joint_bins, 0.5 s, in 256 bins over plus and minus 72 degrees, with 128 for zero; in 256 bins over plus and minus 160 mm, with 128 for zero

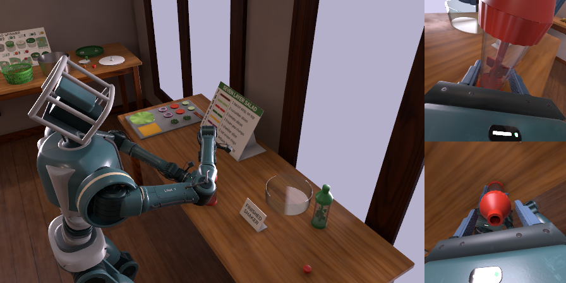R joints 73 8 -70 69 -112 99 81, 529 -15 964, 0 1 -100, -41 -91 -1, 82. L joints 47 31 -82 84 -146 1 19, 532 -19 855, 53 -79 -32, -83 -55 -1, 58. Torso joints 437. Base. Camera -122 -1078 1961, 44 70 -55, 84 -54 -2

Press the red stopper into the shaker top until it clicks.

140 143 127 140 137 133 126 125 128 128 128 128 128 128 128 111 129 128 128 128
